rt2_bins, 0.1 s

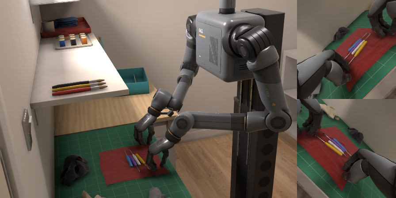R 391 -103 812, -3 -2 -100, 99 13 -3, 5, tips 16 36 124, 24 57 125, 6 58 124, -14 58 121. L 395 88 811, 1 -1 -100, -98 20 -1, 12, tips 17 -33 123, 25 -61 124, 6 -61 124, -14 -62 121. Base. Camera 732 1206 1581, -25 -89 -38, -95 29 -6

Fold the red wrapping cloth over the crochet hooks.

0 129 128 128 128 128 127 224 128 127 128 128 129 128 128 129 128 128 129 128 128 129 128 128 128 129 204 128 129 128 128 127 128 128 127 128 128 127 128 128 128 128
